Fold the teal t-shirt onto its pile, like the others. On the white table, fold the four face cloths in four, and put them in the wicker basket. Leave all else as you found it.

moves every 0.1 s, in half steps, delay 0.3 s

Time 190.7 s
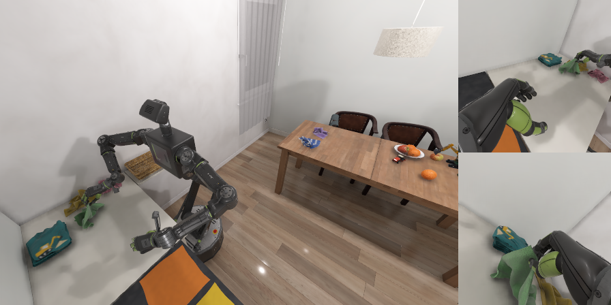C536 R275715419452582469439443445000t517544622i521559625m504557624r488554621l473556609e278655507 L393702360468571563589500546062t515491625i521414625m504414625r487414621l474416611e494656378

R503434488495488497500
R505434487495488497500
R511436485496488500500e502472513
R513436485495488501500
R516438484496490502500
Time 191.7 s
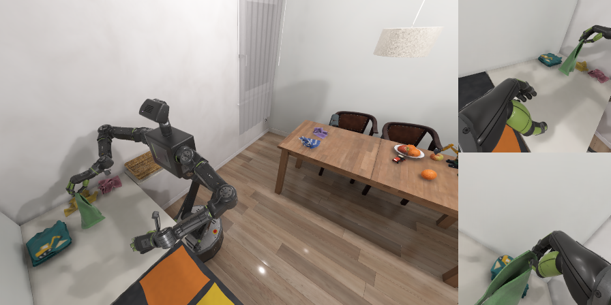C536 R280681410463580453450441437000t517544622i521560626m504557624r488553621l473555609e279642518 L393702359468571563589500546062t515491625i521414625m504414625r487414621l474416611e494656378

R519436483496488502500
R518436485496488502500
R516438484496490502500
R519440483496490502500
R524446482496488502500e504472489
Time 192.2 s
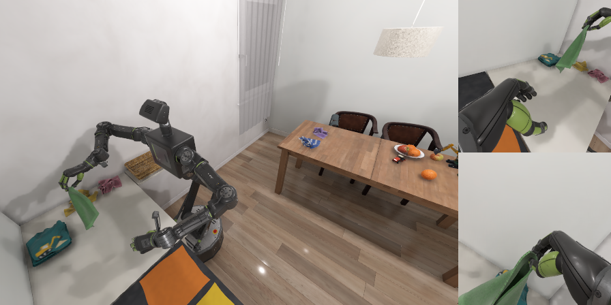C536 R285665405467578447458438434000t518544622i521560626m504557624r488553621l473555609e279635517 L393702360468571563589500546062t515491625i521414625m504414625r487414621l474416611e494656378

R537460480495488501500
R551474476495488501500
R556480475494488503500
R556480475494486503500
R556480475494486503500
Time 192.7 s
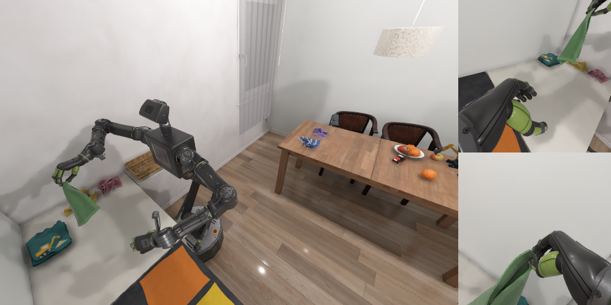C536 R291651399471576442466435432000t518544622i521560626m504557624r488553621l473555609e280629514 L393702360468571563589500546062t515491625i521414625m504414625r487414621l474416611e494656378

R553480476495488501500e504484461
R543484481495490501500e506482469
R530488488495492501500e506488478
R516492496497496501500i499487495e503496488
Re500504493
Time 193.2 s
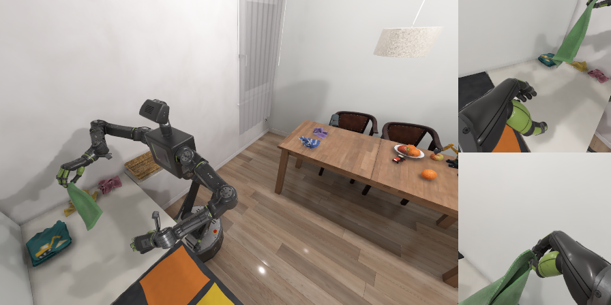C536 R306646391476572435476431432000t518545622i521560626m504557624r488553621l473555609e280626504 L393702359468571563589500546062t515491625i521414625m504414625r487414621l474416611e494656378

hold
R498498503
hold
hold
hold
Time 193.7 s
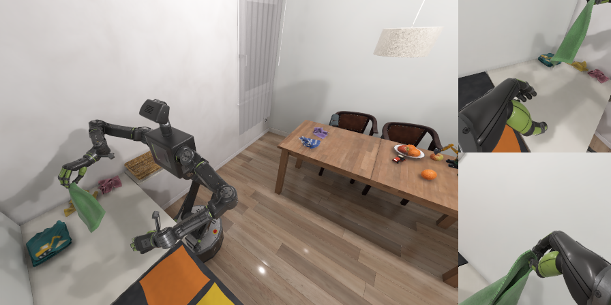C536 R311644389478571433478429433000t518545622i520560626m504557624r488553621l473555609e281625501 L393702359468571563589500546062t515491625i521414625m504414625r487414621l474416611e494656378

R500498504
hold
hold
hold
hold
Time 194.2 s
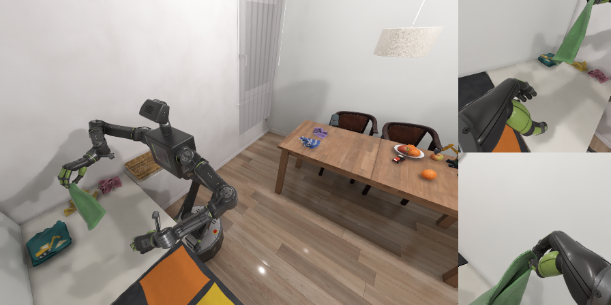C536 R311644389478571433478429433000t518545622i520560626m504557624r488553621l473555609e281625501 L393702359468571563589500546062t515491625i521414625m504414625r487414621l474416611e494656378

hold
hold
hold
hold
hold
